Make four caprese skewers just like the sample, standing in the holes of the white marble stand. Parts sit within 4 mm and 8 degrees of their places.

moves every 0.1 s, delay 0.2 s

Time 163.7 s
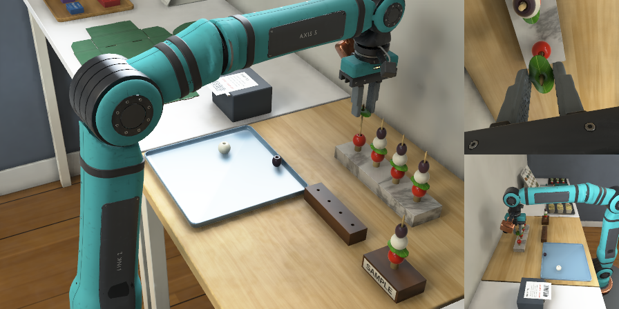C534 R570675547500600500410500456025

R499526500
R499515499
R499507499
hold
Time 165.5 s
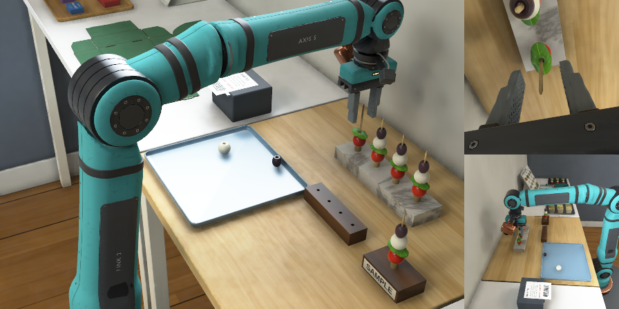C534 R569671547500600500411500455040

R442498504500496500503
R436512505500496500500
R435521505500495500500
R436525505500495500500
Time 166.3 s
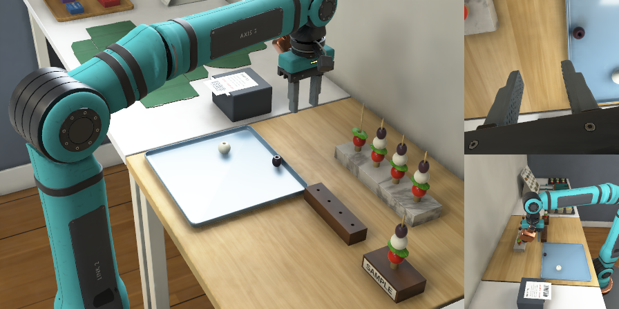C534 R533673551501600500415500447043

R438530505501496500500
R439529504501496500500
R442526504
R451520503500498501500
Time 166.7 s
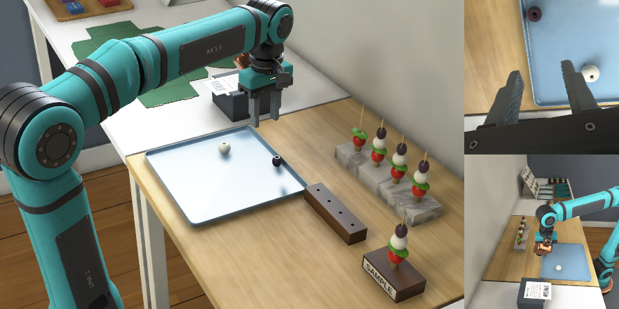C534 R513684553501600500418500443043

R462514503
R477508501
hold
hold
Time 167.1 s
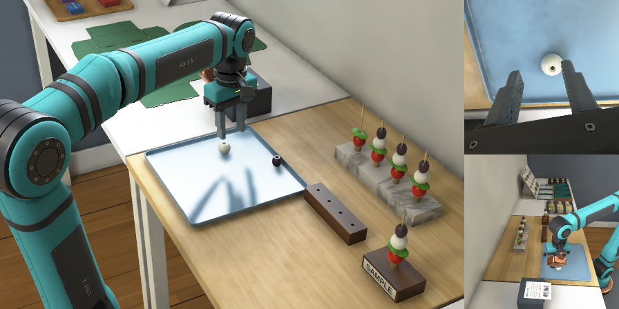C534 R497691555501600499419500441043

hold
hold
R500510500
R499521500501500500497
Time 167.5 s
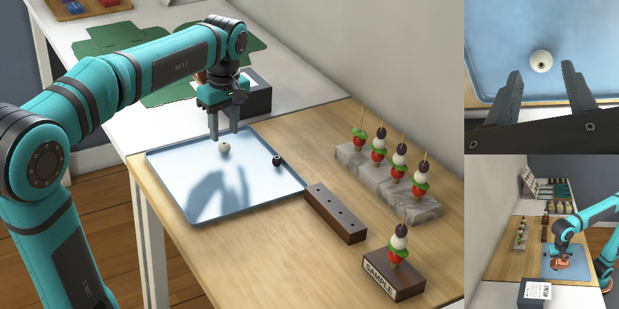C534 R496691555500600500419500441043

R499528500
R499526499501500500497
R499517499500500500500
R500509499500500500497
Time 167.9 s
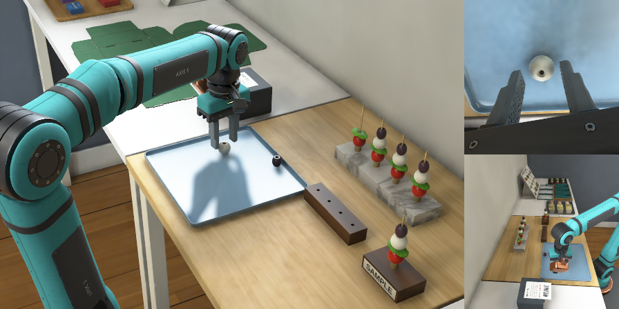C534 R496699555500600500419500441036

hold
hold
hold
R499499499500500500497
R499499499500500500496
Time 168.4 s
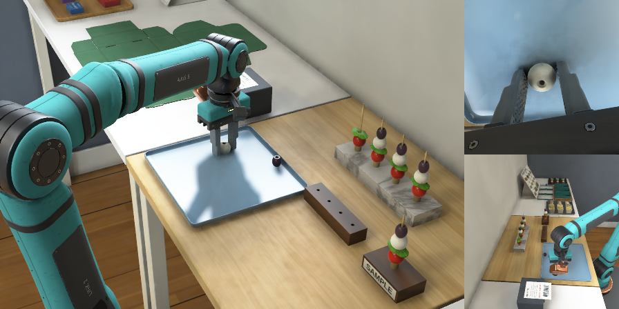C534 R496701555500600500419500441033

R499499499500500500497
hold
R499499500500500500497
hold
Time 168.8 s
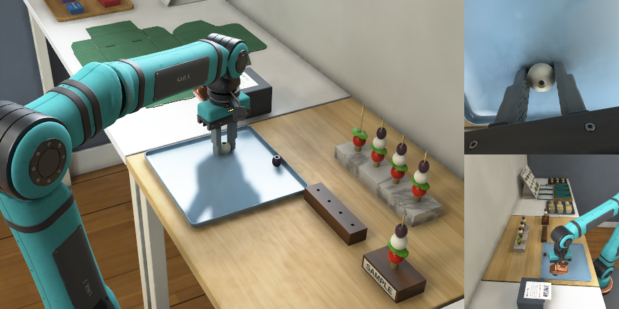C534 R496701555500600500419500441028

hold
hold
R501485499
R504472498
R516459497500501500500
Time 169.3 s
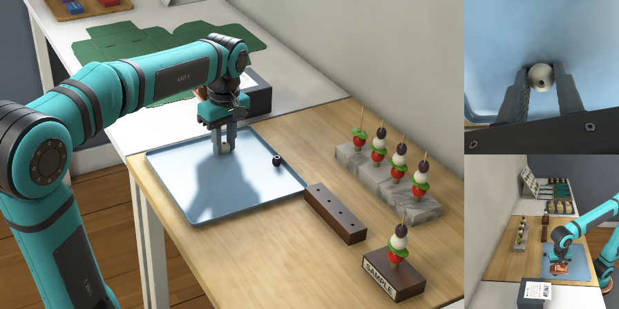C534 R496701555500600500419500441027

R529456496500502500500
R543458496500504500500
R551460495500504499500
R556464494500505499500
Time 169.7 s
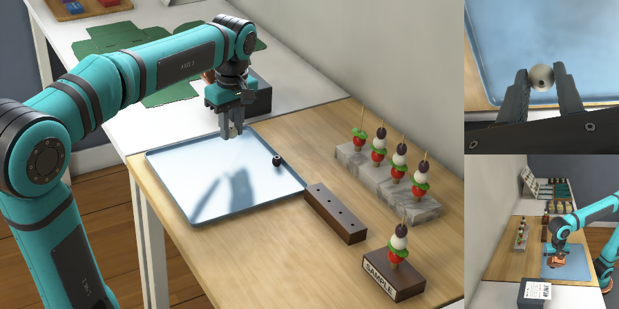C534 R504687554499600500418500442027

R559467494500505499500
R561470493500505500500
R562472493499505500500
R562474493499505499500
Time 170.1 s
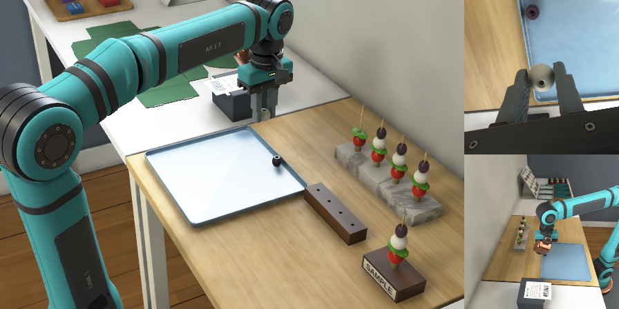C534 R523676552500600501415500447027

R563476493499505499500
R564478494500504499500
R565480494500504499500
R564484494500504499500
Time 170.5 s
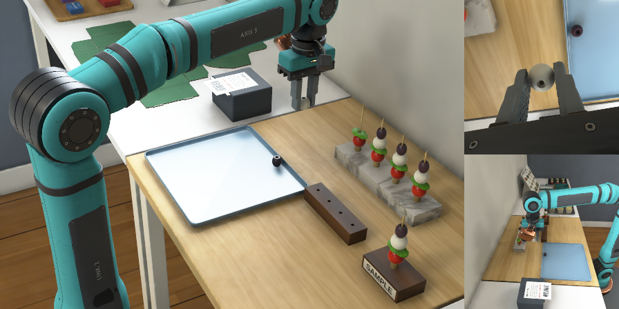C534 R544668549499600500412500452027

R560487493
R550492494
R538495495499501500500
R522497497
